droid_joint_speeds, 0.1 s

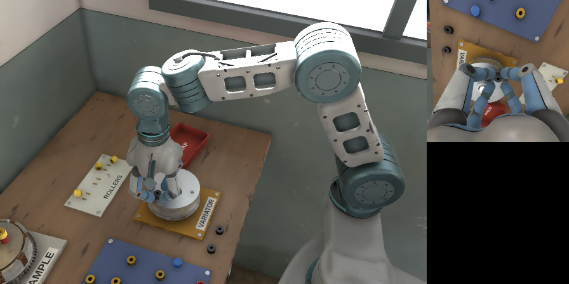R joints 71 -97 24 91 0 65 38, 485 26 93, 0 0 -100, 98 -22 0, 23, tips 0 -20 157, 21 0 158, 0 21 158, -21 0 157. Torso joints 486. Camera 130 449 764, 34 -64 -69, -86 -52 5

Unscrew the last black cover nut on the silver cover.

[-0.04, 0.07, -0.03, 0.03, -0.01, 0.01, 1.87, 0.86, 0.000, 0.000, 0.000, 0.000, 0.000, 0.000, 0.000, 0.000, 0.000, 0.000, 0.000, 0.000, 0.000]
